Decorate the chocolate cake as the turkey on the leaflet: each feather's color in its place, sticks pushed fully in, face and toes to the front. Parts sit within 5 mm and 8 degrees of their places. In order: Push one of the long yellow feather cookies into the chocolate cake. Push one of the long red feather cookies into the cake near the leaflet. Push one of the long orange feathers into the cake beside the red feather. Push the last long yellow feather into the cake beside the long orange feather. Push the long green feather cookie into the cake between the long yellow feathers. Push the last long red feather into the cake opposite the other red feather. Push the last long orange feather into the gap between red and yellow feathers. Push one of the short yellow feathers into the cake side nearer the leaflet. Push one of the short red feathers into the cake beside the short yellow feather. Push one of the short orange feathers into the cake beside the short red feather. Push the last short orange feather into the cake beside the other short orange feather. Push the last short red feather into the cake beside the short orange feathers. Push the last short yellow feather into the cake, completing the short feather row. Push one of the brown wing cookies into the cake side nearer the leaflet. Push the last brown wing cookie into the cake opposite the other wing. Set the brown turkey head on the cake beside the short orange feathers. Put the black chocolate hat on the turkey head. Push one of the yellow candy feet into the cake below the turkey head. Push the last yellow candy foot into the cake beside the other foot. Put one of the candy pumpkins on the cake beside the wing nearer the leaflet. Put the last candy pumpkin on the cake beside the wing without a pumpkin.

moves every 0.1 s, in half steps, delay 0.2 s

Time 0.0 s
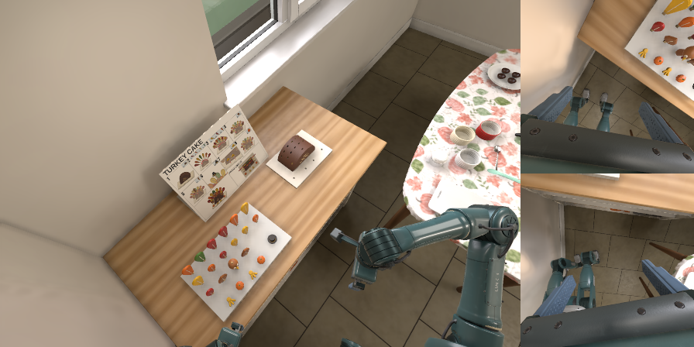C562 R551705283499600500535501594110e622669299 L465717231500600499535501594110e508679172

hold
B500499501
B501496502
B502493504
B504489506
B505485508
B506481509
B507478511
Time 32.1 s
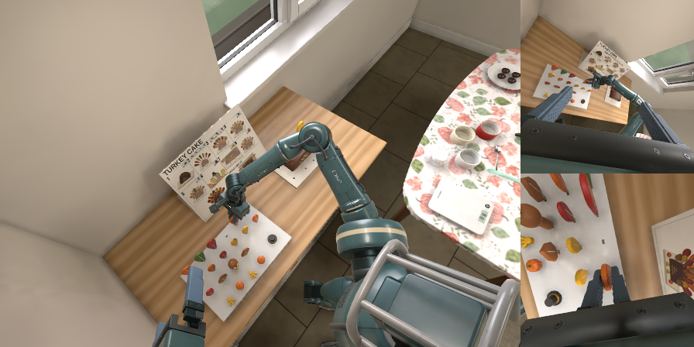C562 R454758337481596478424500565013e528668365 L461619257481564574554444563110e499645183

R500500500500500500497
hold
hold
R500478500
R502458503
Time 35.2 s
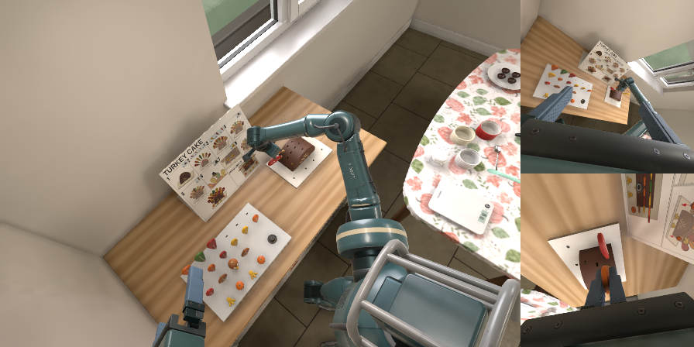C562 R497747406527592530427499569008e547663370 L461619257481564574554444563110e499645183

R505508506
R507508505
R507508505
R504508505
R504508505
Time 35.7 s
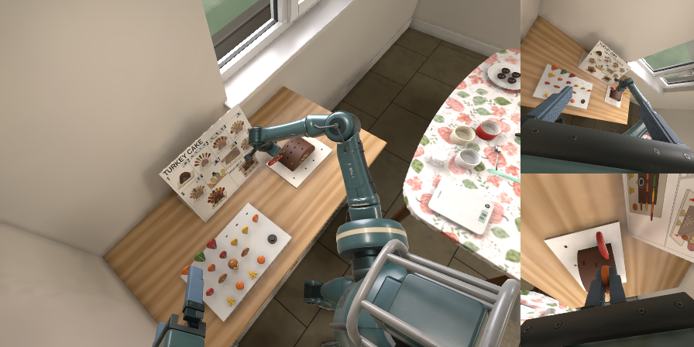C562 R498749407527592530427499569008e547664371 L461619257481564574554444563110e499645183

R505510506
R505510506
R507508505
R505508503
R504508505
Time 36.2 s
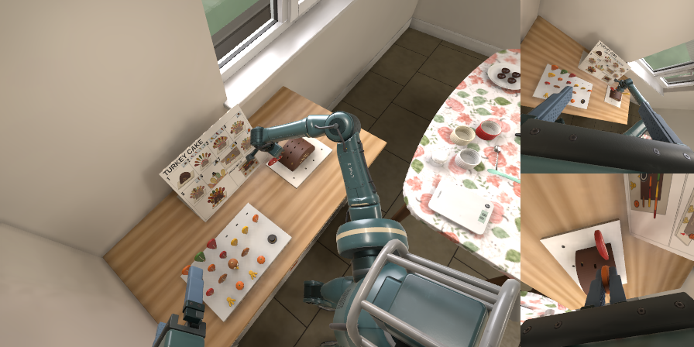C562 R500752409527592530428499569008e548665371 L461619257481564574554444563110e499645183

hold
hold
hold
R500500500500500500509
hold
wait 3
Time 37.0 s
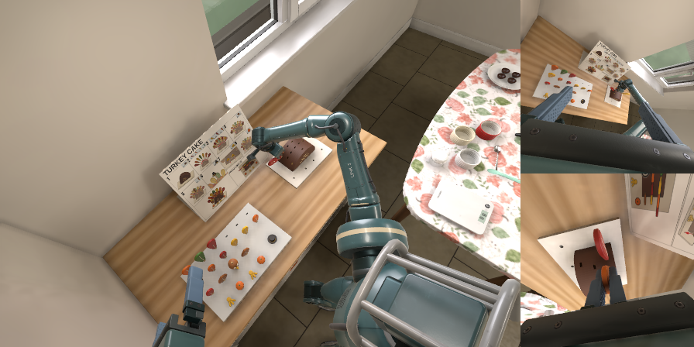C562 R500753409527592530428499569008e548666372 L461619257481564574554444563110e499645183

hold
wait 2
R499494498
R493472491
R488448484498500501500
R487424477495500504500
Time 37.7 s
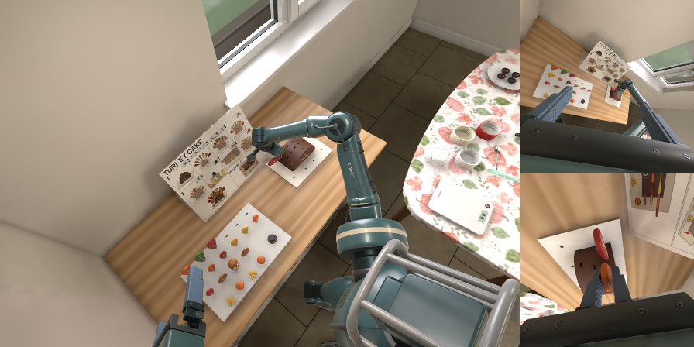C562 R500753409527592530428499569017e548666372 L461619257481564574554444563110e499645183

R493410475491500507500
R506396475481500518500
R516392475471500528500
R520392477468500530500
R522400480470500526500e566502497
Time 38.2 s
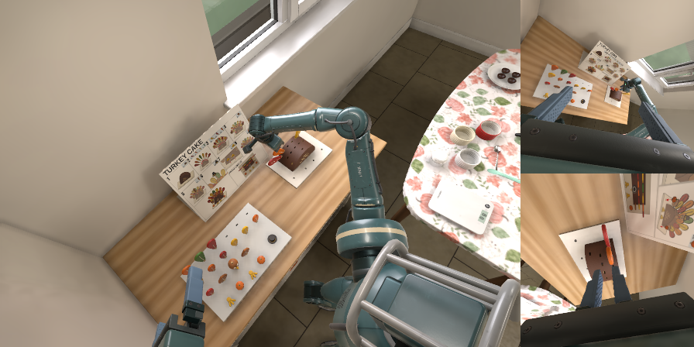C562 R498735404523594525427499569017e556658369 L460619257481564574554444563110e499645183

R518418484478500517500e545502495
R514444489489500509500
R506470495
R502490499498500501500
hold
